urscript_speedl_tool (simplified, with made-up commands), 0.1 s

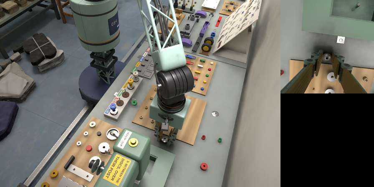R 99 785 427, 0 100 1, -91 0 42, 29. Base. Camera 1590, 0 76 65, 100 0 0

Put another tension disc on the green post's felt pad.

speedl(in_tool([0.000, 0.000, 0.000, 0.00, 0.00, 0.00]), a=5)
rq_move(219)
set_base([0.000, 0.000, 0.00])
